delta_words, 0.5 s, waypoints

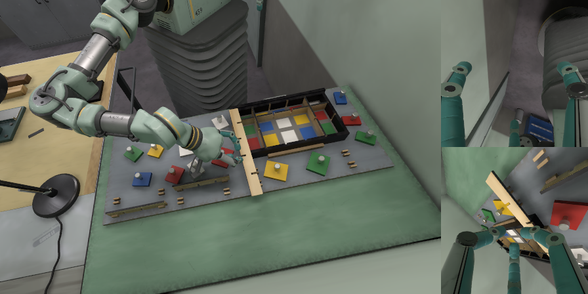R -15 539 301, 63 77 12, -45 23 87, 26, tips 0 -25 146, 17 10 146, -17 9 146. L 139 326 816, 16 92 37, -56 39 -73, 142, tips 0 82 147, 71 -41 147, -71 -41 147. Base. Camera 679, -9 85 52, 99 11 0

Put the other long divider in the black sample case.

R left 5 down 30 near 10 tipnear 23 ccw 24 tipright 17 close 5t500505500i500500500m499501501 L right 0 tipaway 0 B500500500
